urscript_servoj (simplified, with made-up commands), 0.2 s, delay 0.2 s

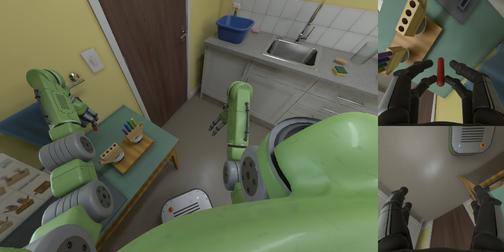R joints 26 -40 92 67 105 165 -11, 381 -342 218, 0 0 -100, 0 100 0, 126, tips 18 -74 147, 18 74 147, -18 74 147, -18 -74 147. L joints 12 41 41 27 120 145 -2, 638 329 261, -5 2 -100, 35 94 0, 32, tips 19 24 147, 18 -24 147, -18 -15 147, -18 14 147. Torso joints 736. Base. Camera 99 -24 810, 51 -20 -84, -36 -93 0
right: servoj([0.4508, -0.6997, 1.5998, 1.1652, 1.8282, 2.8798, -0.1934])
right: rq_move(0)
right: set_thumb([0.018, -0.074, 0.147])
right: set_index([0.018, 0.074, 0.147])
right: set_middle([-0.018, 0.074, 0.147])
right: set_ring([-0.018, -0.074, 0.147])
left: servoj([0.2166, 0.7184, 0.7145, 0.4682, 2.0947, 2.5353, -0.0311])
left: rq_move(191)
left: set_thumb([0.019, 0.024, 0.147])
left: set_index([0.018, -0.024, 0.147])
left: set_middle([-0.018, -0.015, 0.147])
left: set_ring([-0.018, 0.014, 0.147])
set_torso([0.736])
set_base([0.000, 0.000, 0.0000])

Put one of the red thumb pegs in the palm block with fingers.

right: servoj([0.4519, -0.7004, 1.6003, 1.1654, 1.8289, 2.8801, -0.1942])
left: servoj([0.0139, 0.7931, 0.7132, 0.3536, 2.0294, 2.5560, -0.1543])
left: rq_move(190)
left: set_middle([-0.018, -0.002, 0.142])
left: set_ring([-0.018, 0.001, 0.142])
set_base([0.000, 0.000, -0.0003])
